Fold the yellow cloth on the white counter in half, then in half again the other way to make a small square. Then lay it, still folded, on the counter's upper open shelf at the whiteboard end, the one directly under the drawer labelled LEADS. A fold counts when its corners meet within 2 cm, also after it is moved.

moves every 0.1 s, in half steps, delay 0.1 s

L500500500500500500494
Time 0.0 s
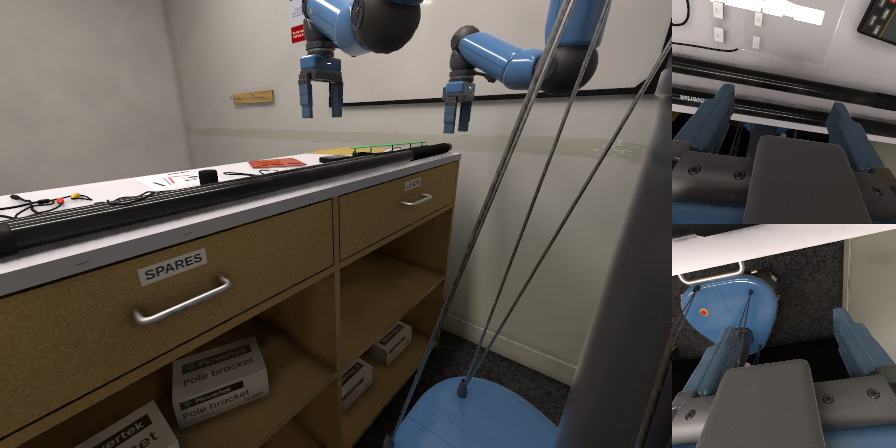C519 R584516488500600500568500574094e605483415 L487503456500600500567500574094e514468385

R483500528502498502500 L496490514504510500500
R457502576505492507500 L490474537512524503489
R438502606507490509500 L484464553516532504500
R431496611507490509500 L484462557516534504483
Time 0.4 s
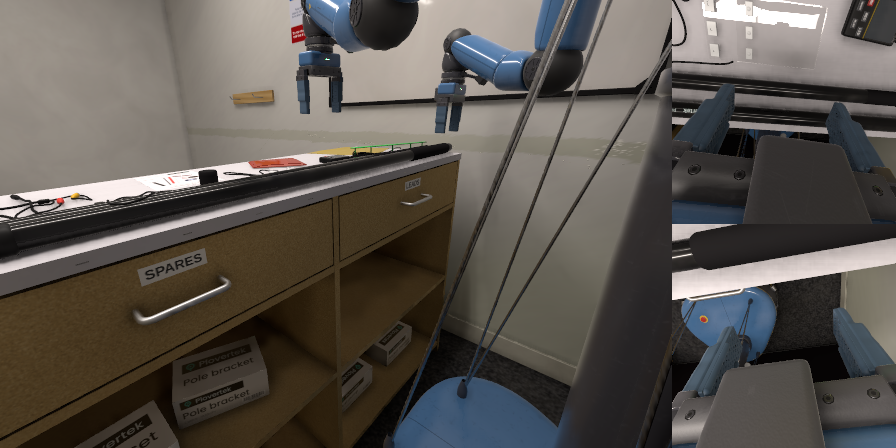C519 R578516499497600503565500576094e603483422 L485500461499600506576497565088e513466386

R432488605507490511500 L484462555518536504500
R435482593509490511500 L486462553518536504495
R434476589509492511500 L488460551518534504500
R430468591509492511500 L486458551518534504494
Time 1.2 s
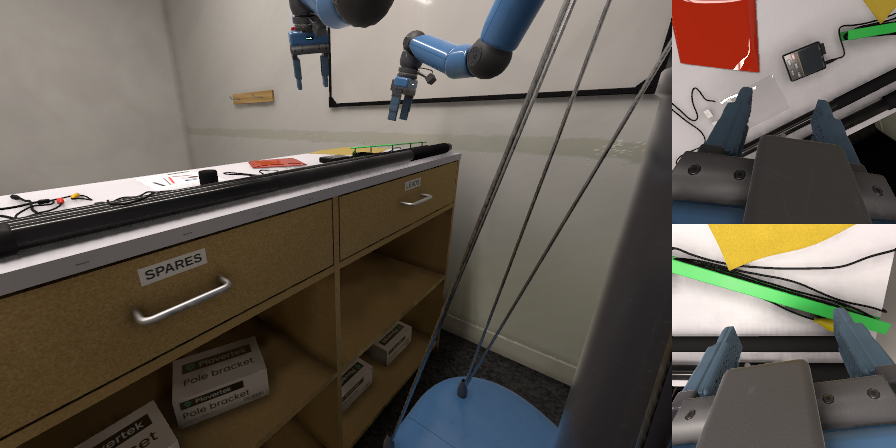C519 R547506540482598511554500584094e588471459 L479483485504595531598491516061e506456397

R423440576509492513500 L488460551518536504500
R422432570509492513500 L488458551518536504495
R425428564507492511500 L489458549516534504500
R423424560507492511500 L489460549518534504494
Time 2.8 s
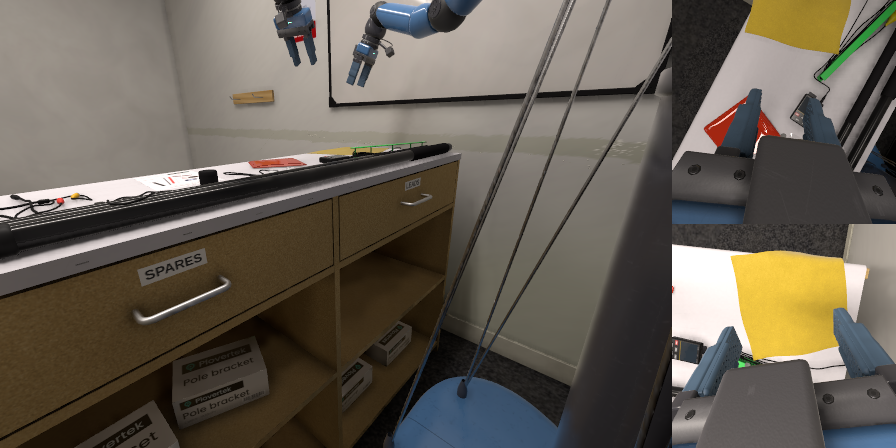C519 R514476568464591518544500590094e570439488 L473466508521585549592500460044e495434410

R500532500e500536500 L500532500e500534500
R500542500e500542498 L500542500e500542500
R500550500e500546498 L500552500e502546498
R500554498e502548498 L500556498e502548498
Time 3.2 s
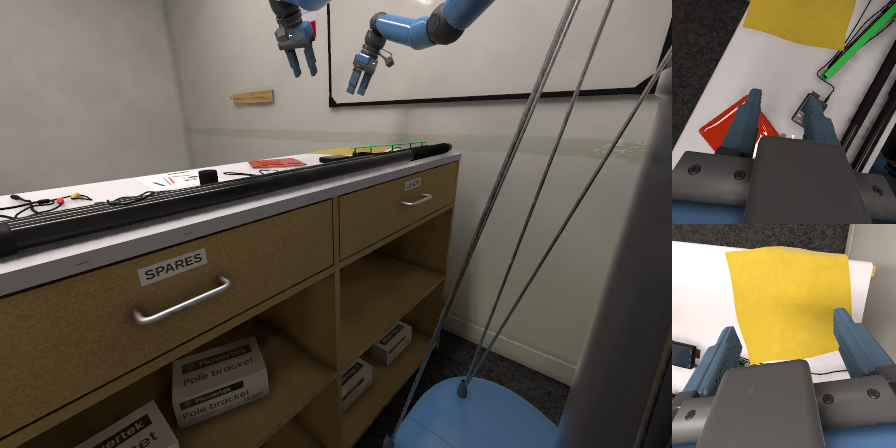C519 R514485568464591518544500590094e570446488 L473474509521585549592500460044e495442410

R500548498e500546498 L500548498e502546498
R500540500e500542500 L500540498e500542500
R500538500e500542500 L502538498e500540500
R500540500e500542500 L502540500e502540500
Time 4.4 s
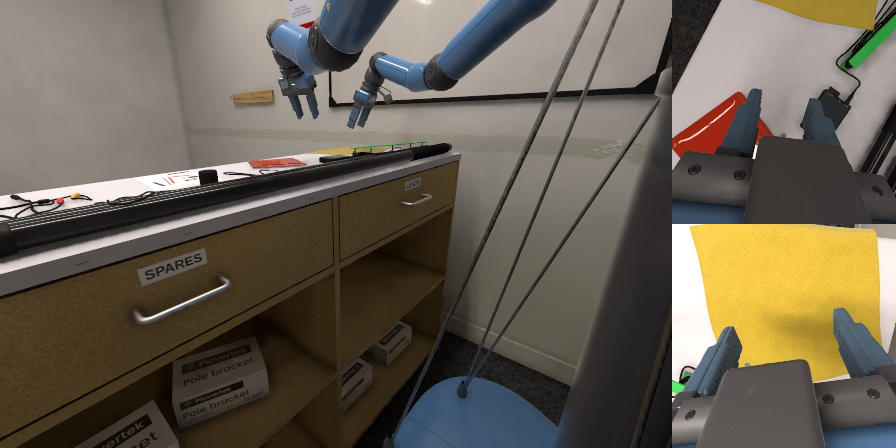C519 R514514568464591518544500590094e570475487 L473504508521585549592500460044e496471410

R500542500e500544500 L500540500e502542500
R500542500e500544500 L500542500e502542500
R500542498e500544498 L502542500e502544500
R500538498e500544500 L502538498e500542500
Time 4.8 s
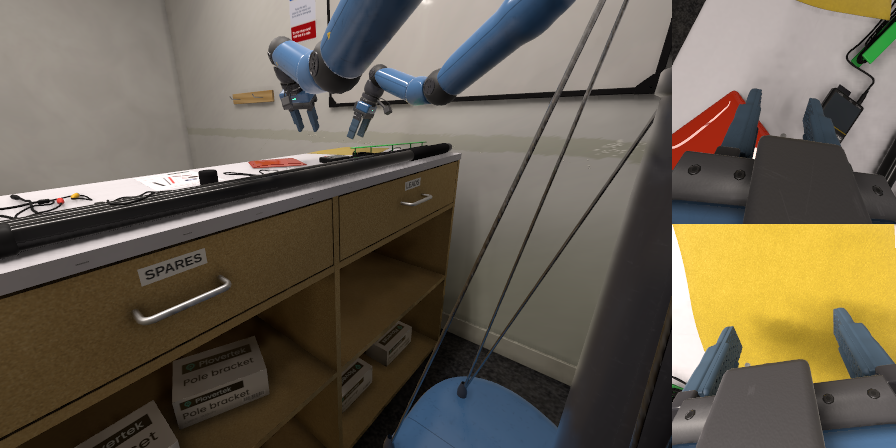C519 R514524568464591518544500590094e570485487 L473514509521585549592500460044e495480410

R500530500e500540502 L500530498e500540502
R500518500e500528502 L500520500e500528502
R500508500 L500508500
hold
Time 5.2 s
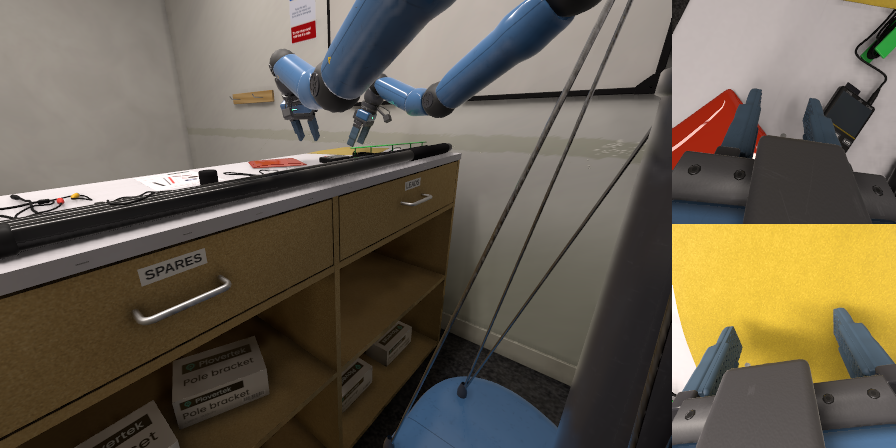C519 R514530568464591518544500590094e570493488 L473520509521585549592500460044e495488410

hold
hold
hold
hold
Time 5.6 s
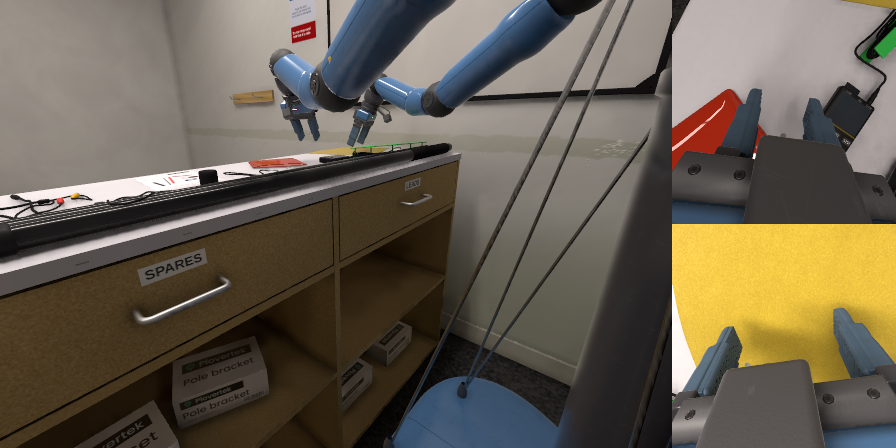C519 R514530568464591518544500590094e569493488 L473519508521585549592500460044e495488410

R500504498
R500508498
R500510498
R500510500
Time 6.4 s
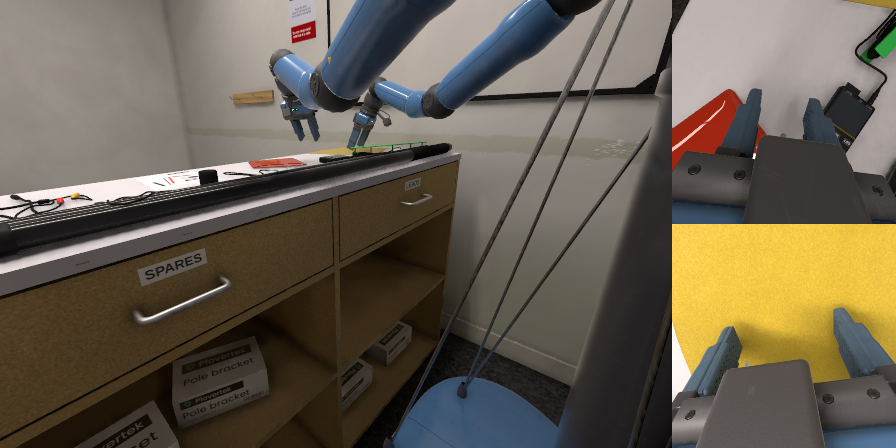C519 R514533568464591518544500590094e570494487 L473520508521585549592500460044e495488410

R500510498
R500510498
R500512500
R500500500
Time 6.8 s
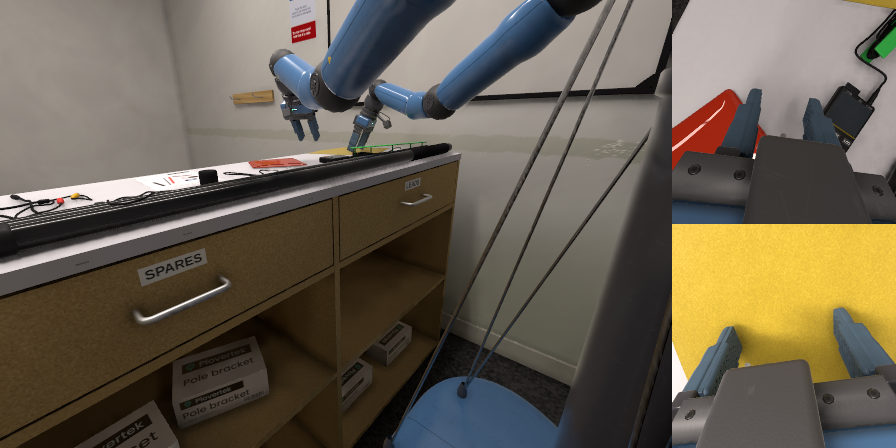C519 R514535568463591518544500590094e570494487 L473519508521585549592500460044e495488410

hold
hold
R500500500
hold
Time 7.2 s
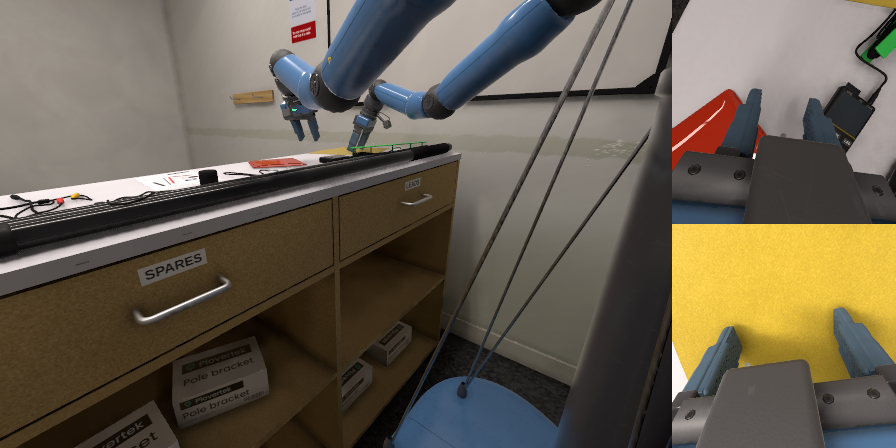C519 R514535568464591518544500590094e570494487 L473520508521585549592500460044e495489410

hold
hold
R486500496500504500500
R461502488500514500500
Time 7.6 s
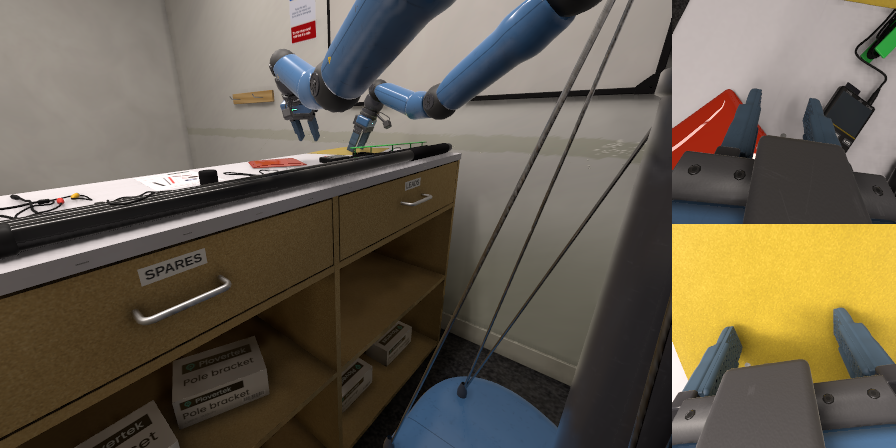C519 R514535568464591518544500590094e570494487 L473520508521585549592500460044e495488410

R442504482500520500500
R436506477500520500500
R437506473500520500500
R441506467500516500500
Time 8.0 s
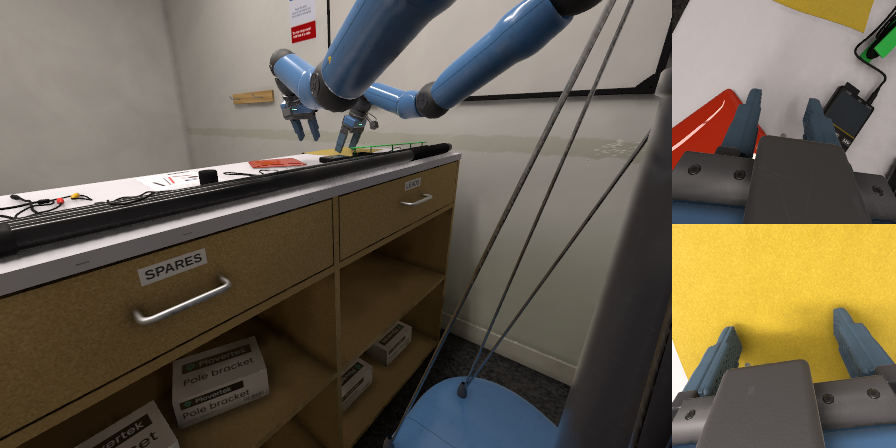C519 R502535564466591523556500583094e564494484 L473519508521585549592500460044e495488410

R444506462500512500500
R448506456500508500500
R451506452500506500500
R453506449500504500500
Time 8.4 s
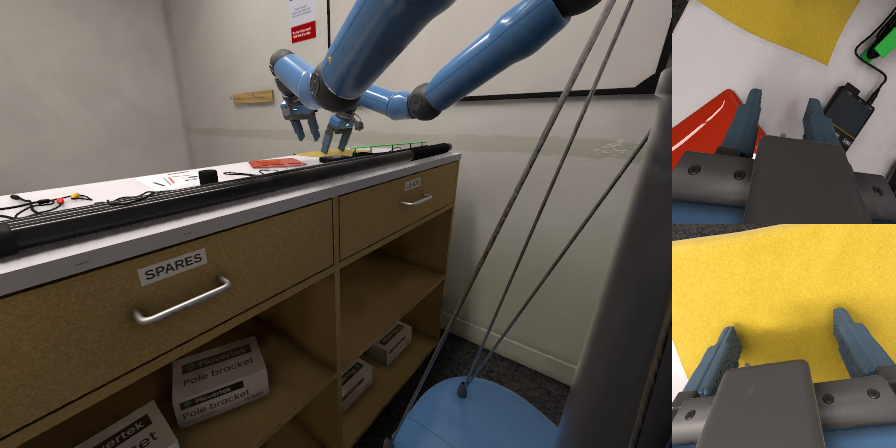C519 R490535556468591526563500578094e557495479 L473520508521585549592500460044e495489410

R453506449500504500500
R453506449
R464506460498502498500
R484506480
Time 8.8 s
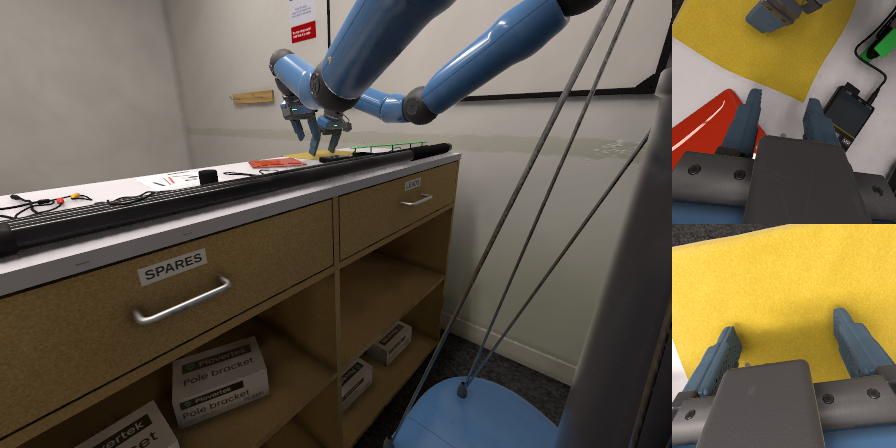C519 R480535545469591527565500576094e553497473 L473519508521585549592500460044e495489410

R497506494500500500500
hold
hold
R510478501500488498496
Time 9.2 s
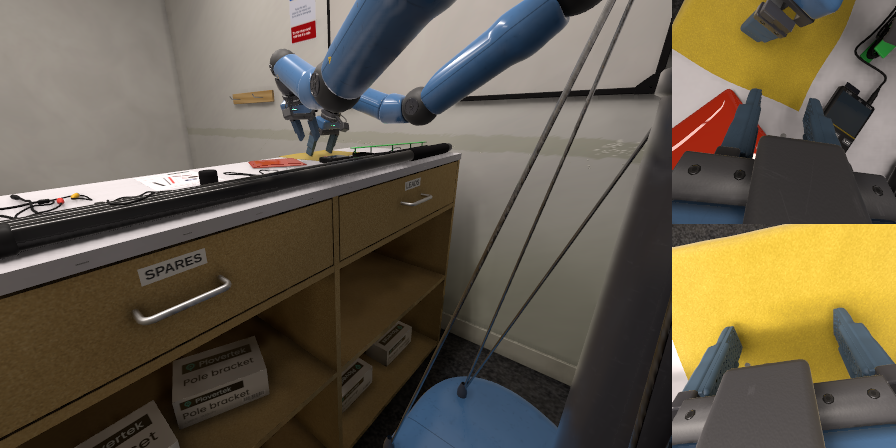C519 R479535544469591527566500575094e551498471 L474519508521585549592500460044e495489410

R524454505498476498490 L498502500
R537458512500460498487 L500506500
R551480514500448498478 L502506500
R557492514498442498500 L502506500
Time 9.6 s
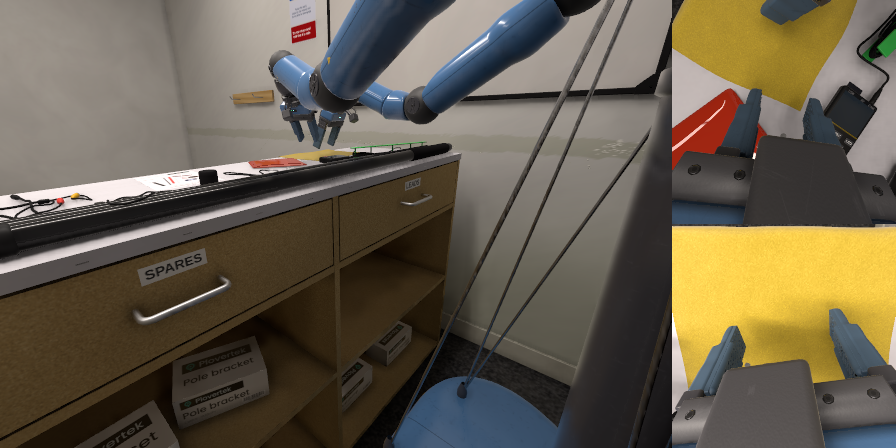C519 R485528545465592519547499588079e554497474 L473520508521585549592500460044e495489410

R555494514498442498490 L502508500
R555494512500442498500 L500508500
R555494512500440498491 L500508500
R557494512500440498500 L500506500
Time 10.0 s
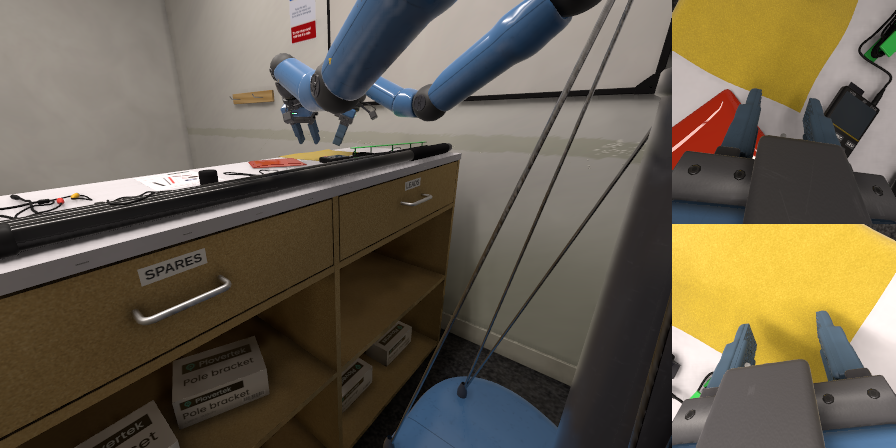C519 R497527548461592502504499600056e561495481 L473522509521585549592500460044e496489410

R559494513500442498491 L500506500
R559494513498442498500 L500508500
R555492512498446498500 L500508500
R533494508500466498500
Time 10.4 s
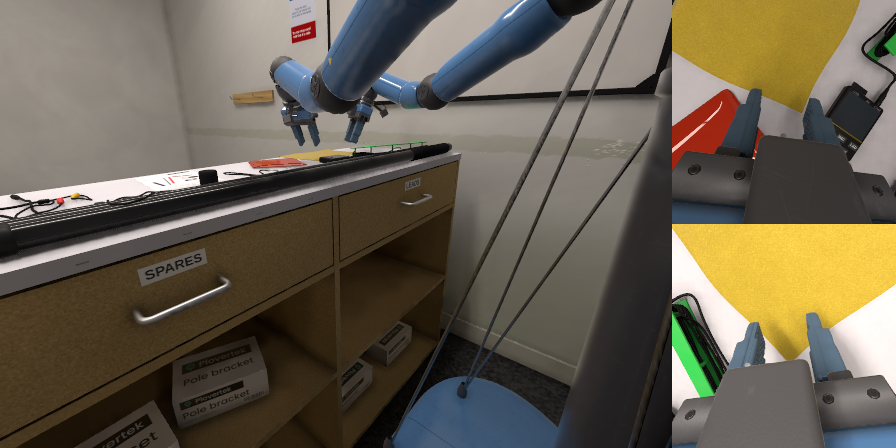C519 R510526551465593485461500592044e566488489 L473524509521585549592500460044e496489410

R510498501
hold
hold
hold
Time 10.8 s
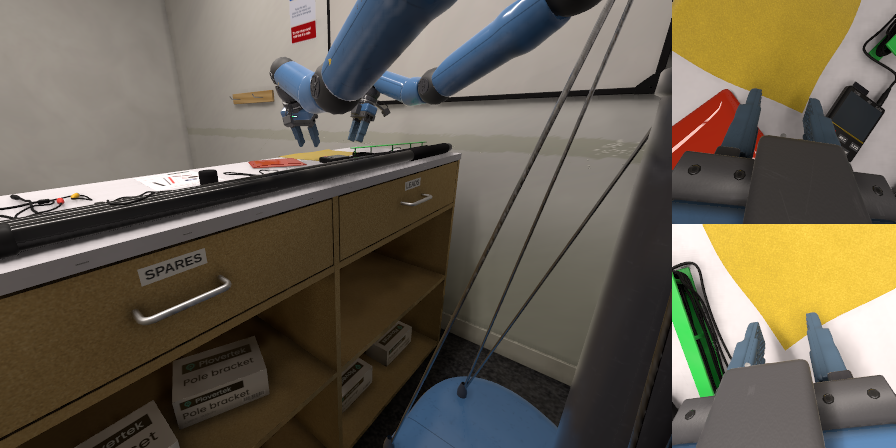C519 R512526552467593482452500588044e567484492 L473524509521585549592500460044e496489410

hold
R491516505500498500500 L510516517500498500500
R483534508 L519534532
R481540510500498500500 L520540538500498500500
R483538510 L516536534
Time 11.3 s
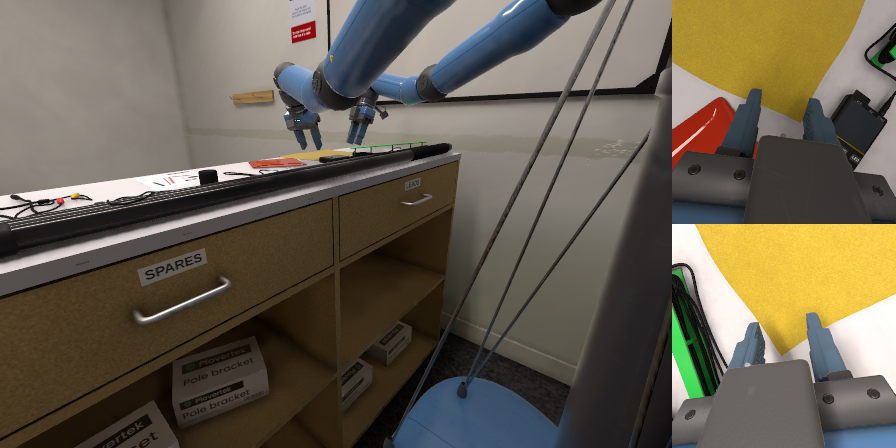C519 R511529552468593481451500587044e566481492 L475528512521585549592500461044e497487412

R489526507502498500500 L510526519500498500500
R496516500 L504518504
R500508498 L500508498
hold
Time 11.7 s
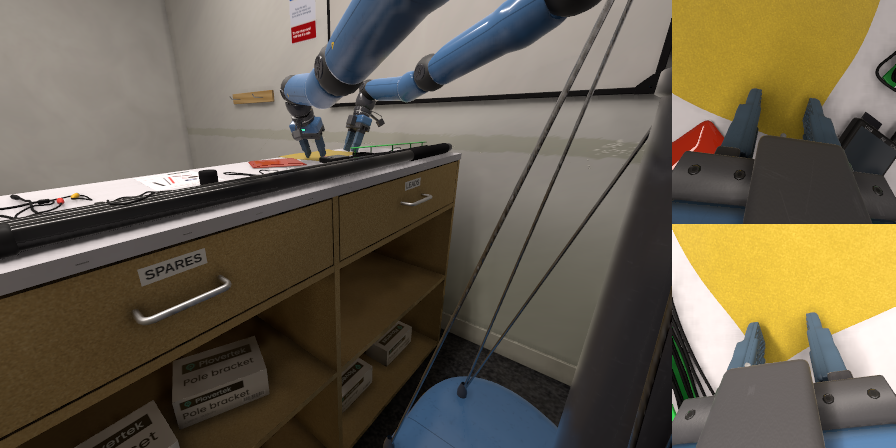C519 R508535554468593481450500586044e564475494 L478534517520585549593499462044e498481415

hold
L498502502
hold
hold
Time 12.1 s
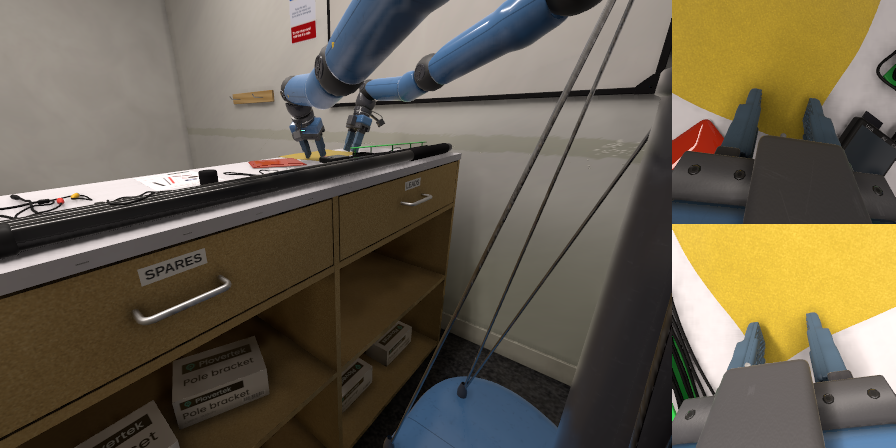C519 R508535554468593482450500586044e564475494 L478535517520585549593499462044e498481415

hold
R500508498 L502502500
R502508496500500500490 L504504500500500500490
R503510494 L506506499
R503510492498500500490 L506506499500500500490
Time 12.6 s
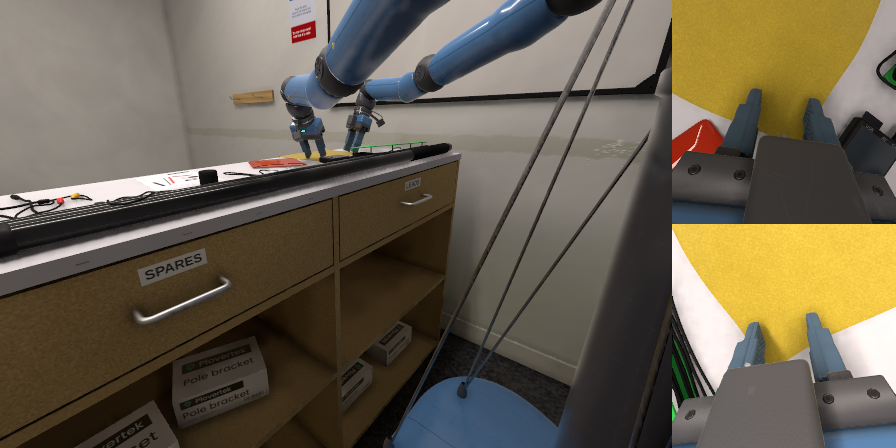C519 R508535554468593482450500586044e564476494 L478535517520585549593500462044e498482415

R503510494498500500490 L506508499
R503510494500500500490 L504508498500500500490
R503510494500500500490 L504510498498500500490
R502512496500500500490 L504510498498500500490
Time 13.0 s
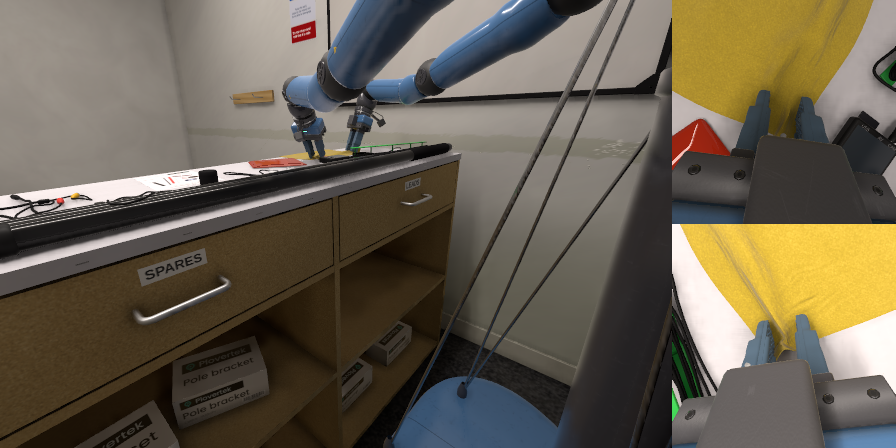C519 R509535552468593482450500586024e565479493 L479535516520584550593500463027e499484414

R502512496498500500490 L506510499498500500490
R502512496498502498493 L504510498498500500491
R502512496498502498495 L504510498498500500493
R504512496500500500500 L504512498
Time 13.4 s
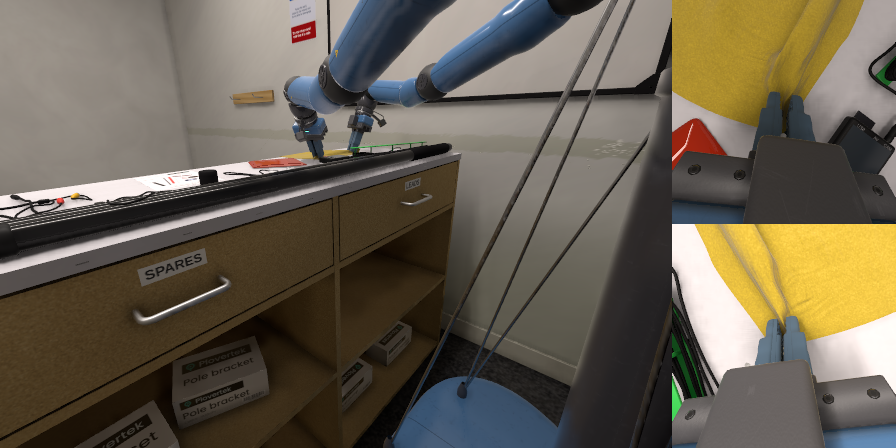C519 R509535551468593482450500587006e565482492 L480535516520584550593500463007e499485414

R504512496 L504512496498500500495
R505512494 L506512497
hold
hold
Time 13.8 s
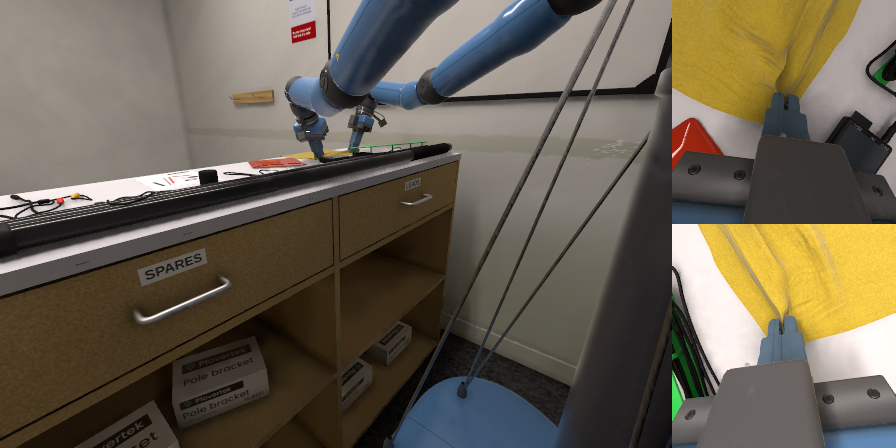C519 R510535551467593482450499587003e566485491 L481535516520584550593500463002e500487413

hold
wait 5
R505490494510498497500 L504490496493506509500
R509468491523494496500 L507468495488510519500
R509448491530492497500 L508446497487512523500
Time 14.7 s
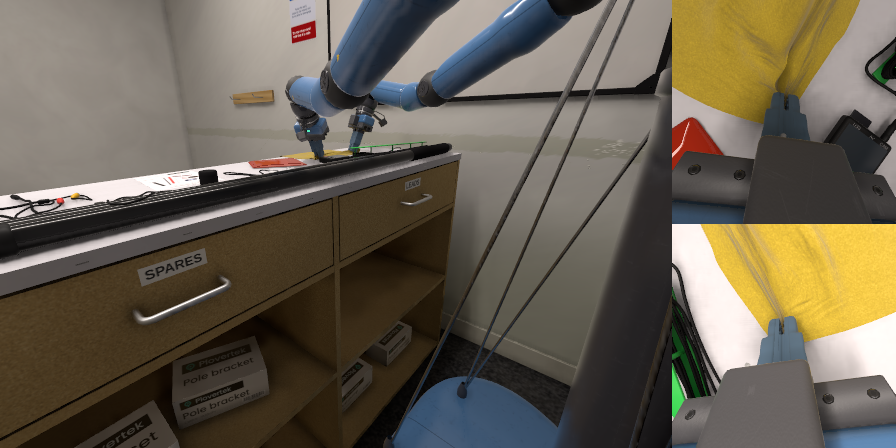C519 R510535550468593485449497586003e566488489 L481534515519586548592502461002e501487413

R509438489532492498500 L509436495487514525500
R509434487534492498500 L509434495487514527500
R509434489534492498500 L507436495485514527500
R509432491534494500500 L506434497485514527500
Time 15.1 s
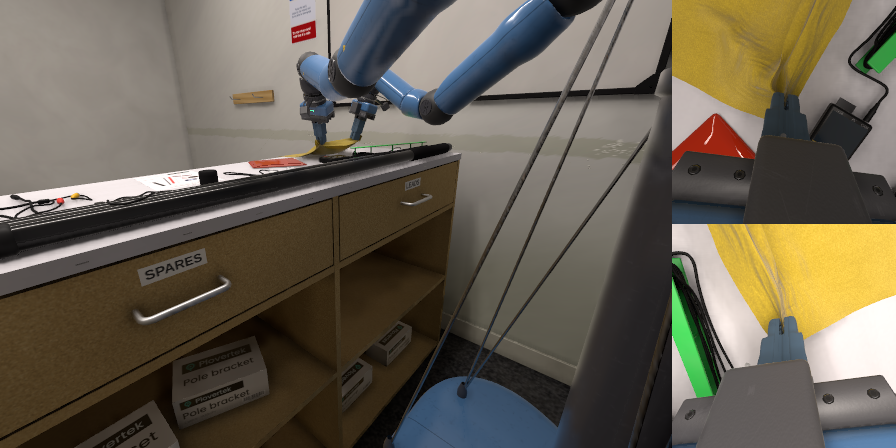C519 R512522548470595506444477580003e566499481 L483521515506592539586514452002e504481418

R507428491534494500500 L506428497489512525500
R507420491534496502500 L509420495491510525500
R509410491534498506500 L509412493493506523500
R509404491533500510500 L509406491495504524500
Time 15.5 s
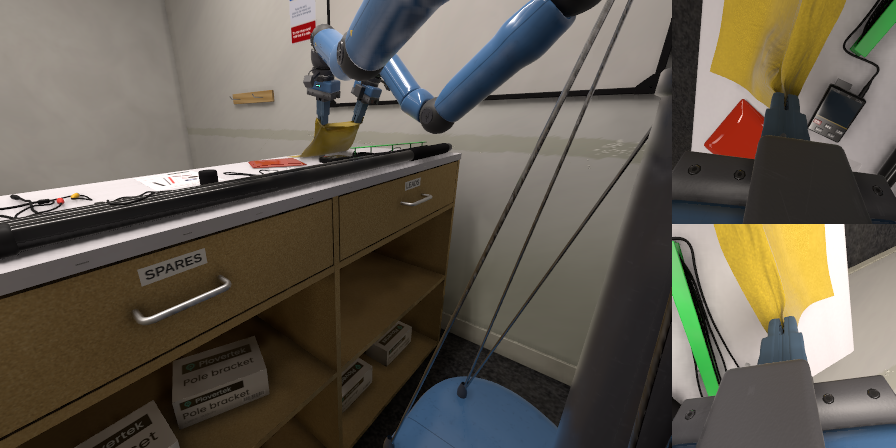C519 R514506546469590530441457568003e565504477 L484506514492595530578525442002e509473422

R509402493533500512500 L509404491496504522500
R509408495531500511500 L507410493498504522500
R507420495529500507500 L507424495499504524500
R500470498516500500500 L500474498504502521500
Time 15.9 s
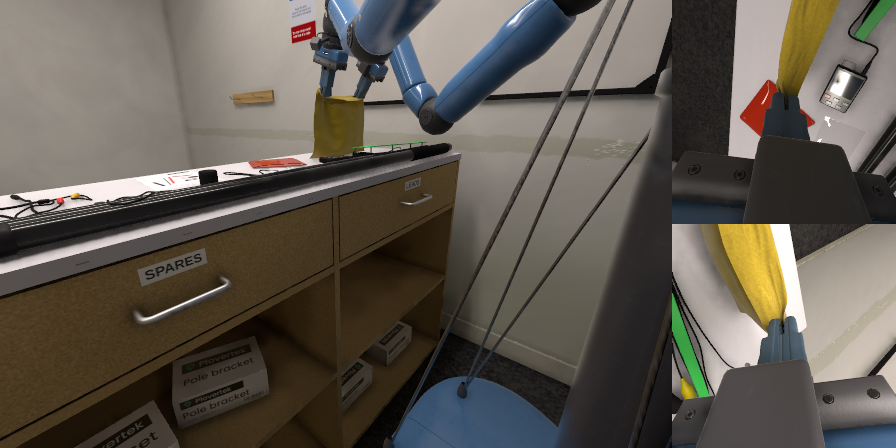C519 R516485544462577551446437555003e564504476 L486485512477593528571536439002e514465425

R493536507499502490500 L491534505508500515500
R479572522488500485500 L478570520509500511500
R464572534486500484500 L462572532507500509500
R457564540487500487500 L455564539507500509500
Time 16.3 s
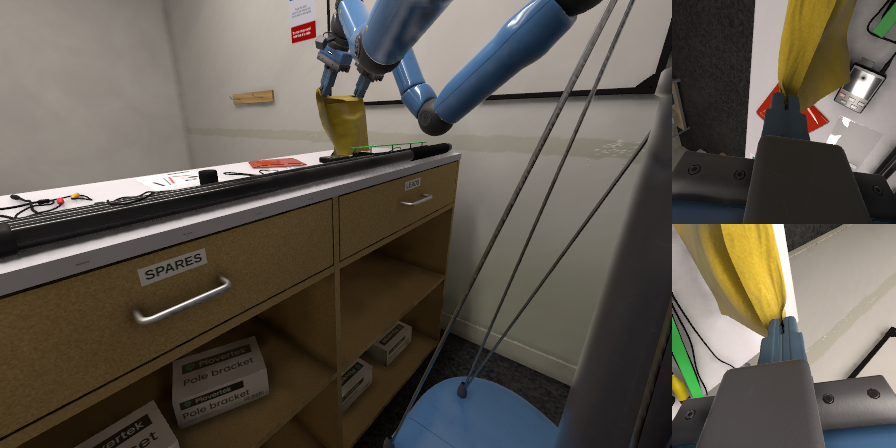C519 R514488546466578553442438553003e563505474 L485488514466588533565547440002e517472424

R455562539493500491500 L453560541509500509500
R455558539 L453558539511500511500
R455558541504500504500 L453558539513500513500
R457558540505500509500 L455558539518500516500
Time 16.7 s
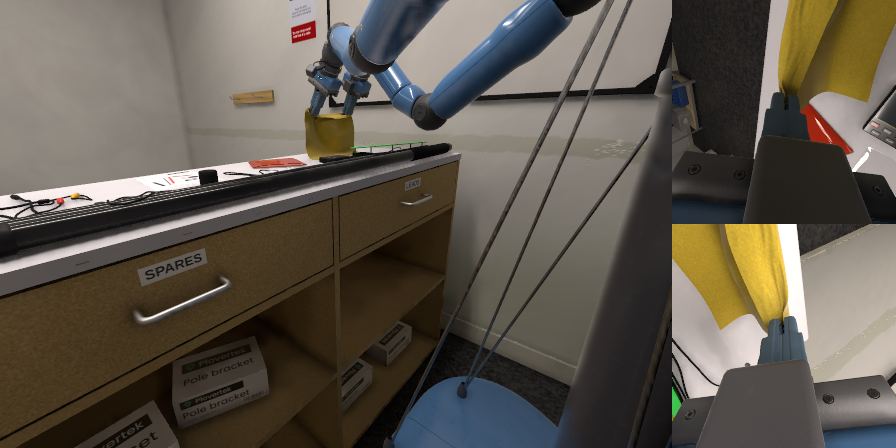C519 R504502555471583548438446557003e560501475 L475502523460584538561555443002e514470424

R462560538501500508500 L457558540524500517500
R473562525489500505500 L471560525521502506500
R491560509478500502500 L491556507513502487500
R507550495472502501500 L505548494505502472500
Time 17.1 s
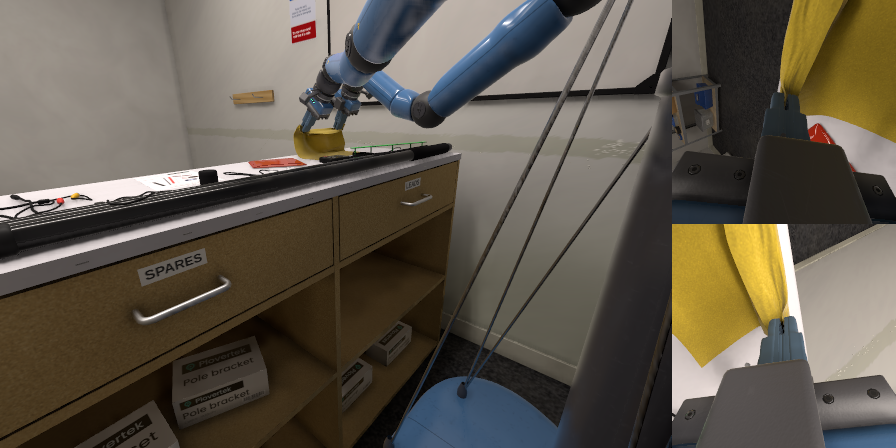C519 R496515562467583546441444558003e559499477 L467515530453573549555568452002e512471423

R516532486470502501500 L513534487502502466500
R518522482470502503500 L518522484500502464500
R518516482472502503500 L518518482498500464500
R518514482472504503500 L520514482498500464500
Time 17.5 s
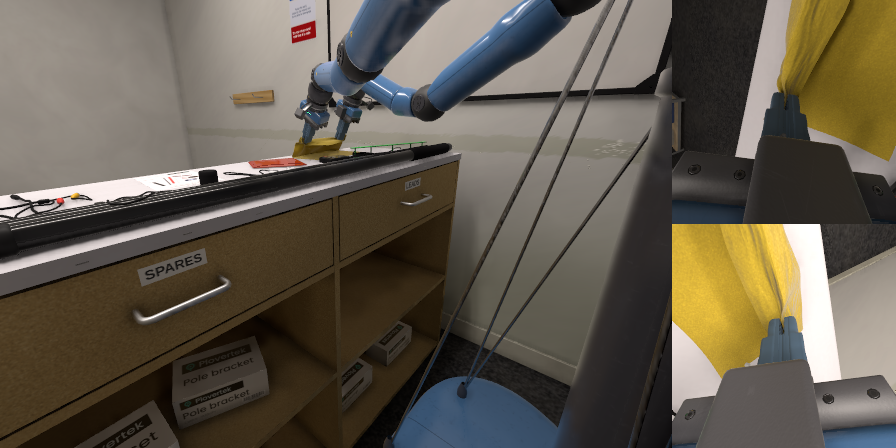C519 R498524560467590527442458570003e560495481 L469523528471581551569554452002e508475421

R520512482470504501500 L518514482498498464500
R520512482470504501500 L520512482498496464500
R520512482472506503500 L520510482500496464500
R515506488480506502500 L514508485501498474500
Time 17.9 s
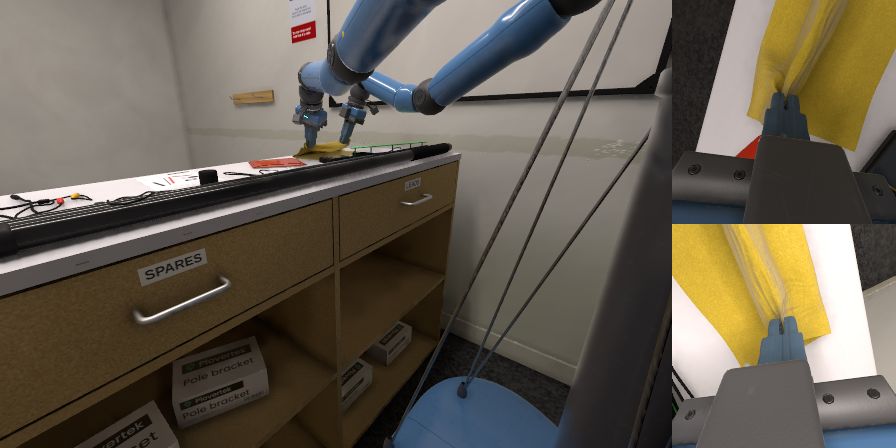C519 R502527556466594507444474579003e562491485 L473526524494586550582533453002e503475419

L507502493
R500500498498500500500 L502500496498500498500
hold
hold
